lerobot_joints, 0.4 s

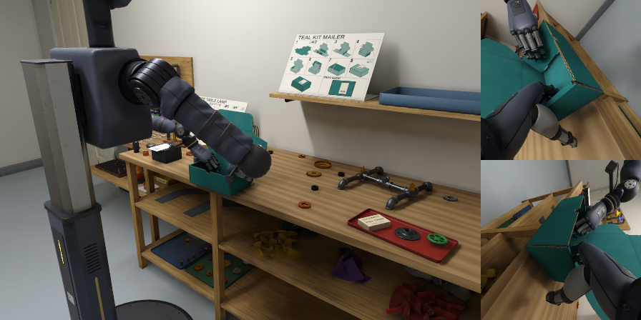R joints 34 43 -66 97 49 -27 -53, 528 -116 827, 62 -1 -79, 0 100 -1, 79, tips 15 0 124, 21 94 125, 4 93 125, -13 94 122, -28 95 107. L joints 48 39 -78 88 64 -38 -39, 528 119 802, 28 12 -95, -18 98 8, 94, tips 15 8 124, 21 -101 125, 4 -101 125, -13 -102 122, -28 -100 105. Torso joints 775. Base. Camera -461 -1004 1381, 70 64 -33, 67 -74 -1
{"right_j1.pos": 33.6, "right_j2.pos": 43.2, "right_j3.pos": -66.0, "right_j4.pos": 97.4, "right_j5.pos": 49.0, "right_j6.pos": -27.2, "right_j7.pos": -53.1, "right_grip.pos": 82, "right_thumb_x.pos": 15.2, "right_thumb_y.pos": 0.1, "right_thumb_z.pos": 124.3, "right_index_x.pos": 20.6, "right_index_y.pos": 93.9, "right_index_z.pos": 125.3, "right_middle_x.pos": 4.1, "right_middle_y.pos": 93.4, "right_middle_z.pos": 125.3, "right_ring_x.pos": -12.5, "right_ring_y.pos": 93.9, "right_ring_z.pos": 121.9, "right_little_x.pos": -27.6, "right_little_y.pos": 94.8, "right_little_z.pos": 107.1, "left_j1.pos": 47.7, "left_j2.pos": 38.7, "left_j3.pos": -78.4, "left_j4.pos": 87.8, "left_j5.pos": 63.5, "left_j6.pos": -37.7, "left_j7.pos": -39.2, "left_grip.pos": 98, "left_thumb_x.pos": 14.7, "left_thumb_y.pos": 7.6, "left_thumb_z.pos": 124.3, "left_index_x.pos": 21.0, "left_index_y.pos": -101.1, "left_index_z.pos": 125.1, "left_middle_x.pos": 4.2, "left_middle_y.pos": -101.4, "left_middle_z.pos": 124.8, "left_ring_x.pos": -12.7, "left_ring_y.pos": -101.6, "left_ring_z.pos": 121.7, "left_little_x.pos": -27.7, "left_little_y.pos": -100.3, "left_little_z.pos": 104.5, "t1.pos": 775.2, "forward.pos": 0.0, "left.pos": 0.0, "turn_left.pos": 0.0}

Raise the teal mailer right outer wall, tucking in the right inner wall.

{"right_j1.pos": 35.9, "right_j2.pos": 43.5, "right_j3.pos": -69.4, "right_j4.pos": 94.5, "right_j5.pos": 55.2, "right_j6.pos": -22.5, "right_j7.pos": -59.5, "right_grip.pos": 81, "right_thumb_x.pos": 15.3, "right_thumb_y.pos": -0.1, "right_thumb_z.pos": 124.2, "right_index_x.pos": 21.0, "right_index_y.pos": 90.6, "right_index_z.pos": 126.1, "right_middle_x.pos": 4.1, "right_middle_y.pos": 93.3, "right_middle_z.pos": 125.3, "right_ring_x.pos": -12.6, "right_ring_y.pos": 94.1, "right_ring_z.pos": 121.9, "right_little_x.pos": -27.8, "right_little_y.pos": 95.2, "right_little_z.pos": 107.0, "left_j1.pos": 47.8, "left_j2.pos": 37.6, "left_j3.pos": -79.6, "left_j4.pos": 85.9, "left_j5.pos": 62.0, "left_j6.pos": -39.9, "left_j7.pos": -38.9, "left_grip.pos": 82, "left_thumb_x.pos": 14.8, "left_thumb_y.pos": 7.5, "left_thumb_z.pos": 124.3, "left_index_x.pos": 26.1, "left_index_y.pos": -86.3, "left_index_z.pos": 127.6, "left_middle_x.pos": 4.1, "left_middle_y.pos": -101.5, "left_middle_z.pos": 124.8, "left_ring_x.pos": -12.7, "left_ring_y.pos": -101.8, "left_ring_z.pos": 121.6, "left_little_x.pos": -27.7, "left_little_y.pos": -101.0, "left_little_z.pos": 104.2, "t1.pos": 774.3, "forward.pos": 0.0, "left.pos": 0.0, "turn_left.pos": 0.0}
